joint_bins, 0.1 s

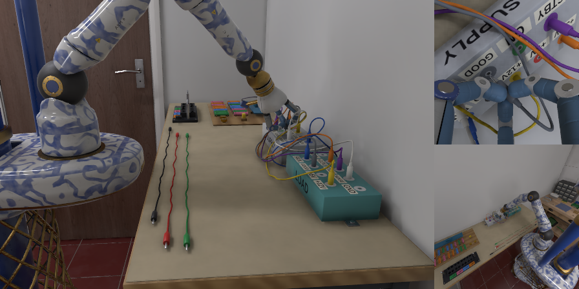R joints 7 38 24 101 -9 7 -14, 659 167 938, 54 31 -79, 68 39 62, 7, tips 0 -9 130, 11 5 133, -13 6 133. Torso joints 539. Base. Camera 361 -862 1215, 8 95 -31, 100 -8 0

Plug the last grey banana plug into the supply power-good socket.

127 129 128 128 128 127 128 0 128 128 128 128 128 128 128 128 128 128 128 128 128
